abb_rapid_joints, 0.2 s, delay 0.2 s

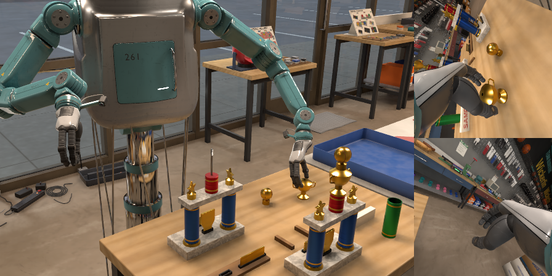R joints 4 43 -25 135 -6 -81 65, 423 -280 321, 34 -3 -94, 88 -34 33, 34, tips 15 22 124, 21 71 125, 4 72 125. L joints -10 60 -26 68 134 -28 -124, 310 499 68, 26 19 -95, -59 81 0, 67, tips 15 -6 124, 21 -88 126, 4 -88 125. Torso joints 519. Base. Camera 1491 -384 781, -85 37 -36, 39 92 1
T_ROB_R: MoveAbsJ [4.0,43.3,-24.5,134.5,-5.9,-80.8,64.7], vmax, fine, tool0;
T_ROB_R: g_MoveTo 33.9;
T_ROB_R: Set_thumb [14.5,22.4,124.1];
T_ROB_R: Set_index [20.9,70.7,125.0];
T_ROB_R: Set_middle [3.8,71.7,125.0];
T_ROB_L: MoveAbsJ [-9.9,59.8,-25.7,67.6,134.0,-28.5,-124.1], vmax, fine, tool0;
T_ROB_L: g_MoveTo 67.2;
T_ROB_L: Set_thumb [14.9,-5.7,124.4];
T_ROB_L: Set_index [21.3,-87.9,125.5];
T_ROB_L: Set_middle [4.3,-87.9,125.2];
Set_torso [519.4];
Set_base [0.0,0.0,0.0];

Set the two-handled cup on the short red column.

T_ROB_R: g_MoveTo 34.0;
T_ROB_R: Set_thumb [14.4,21.9,124.1];
T_ROB_R: Set_index [20.8,70.8,125.0];
T_ROB_R: Set_middle [3.7,72.1,125.1];
T_ROB_L: MoveAbsJ [-6.7,56.6,-26.2,62.6,132.5,-30.8,-125.7], vmax, fine, tool0;
T_ROB_L: g_MoveTo 67.4;
T_ROB_L: Set_thumb [14.9,-5.5,124.4];
T_ROB_L: Set_index [21.3,-88.1,125.5];
T_ROB_L: Set_middle [4.3,-88.1,125.3];
Set_base [0.0,0.1,0.0];
